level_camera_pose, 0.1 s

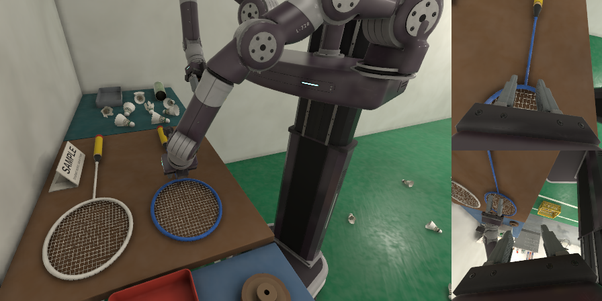R -73 263 852, 26 70 -67, 71 33 62, 58. L -150 445 619, -24 78 58, 93 1 37, 40. Base. Camera 490, 1 50 86, 100 -2 0
R482566463526570433571533562058 L463611405476578558593501537040 B500500500

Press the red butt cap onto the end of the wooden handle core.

L465603399477578558593501537040
